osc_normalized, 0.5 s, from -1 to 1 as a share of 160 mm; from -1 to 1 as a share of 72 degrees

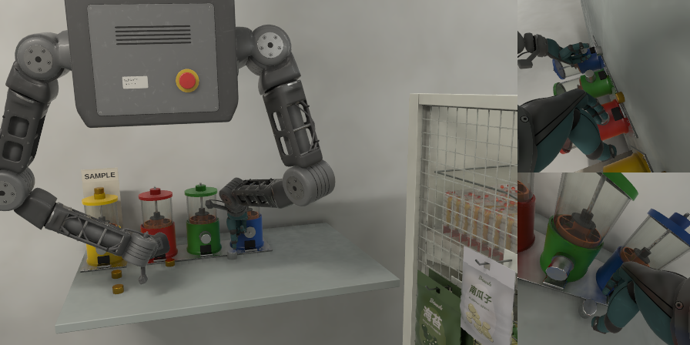R 416 -179 57, 0 1 -100, 98 -18 0, 30, tips 15 16 124, 15 77 125, 6 44 74, -10 40 66. L 342 102 74, 79 50 -36, -55 84 -4, 49, tips 15 -14 125, 24 -79 125, 6 -78 126, -10 -40 66. Base. Camera -1067 -79 572, 97 -12 -19, -13 -99 -3

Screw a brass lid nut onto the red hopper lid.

[0.000, 0.000, 0.000, 0.000, 0.000, 0.000, 0.38, 0.000, 0.000, 0.000, 0.000, 0.000, 0.000, 0.000, 0.000, 0.000, 0.000, 0.000, 0.000, -0.021, 0.234, -0.041, -0.325, 0.120, 0.312, 0.18, 0.004, -0.028, -0.003, 0.000, 0.011, 0.000, 0.000, 0.017, -0.003, 0.000, 0.000, 0.000, 0.000, 0.000, 0.000]
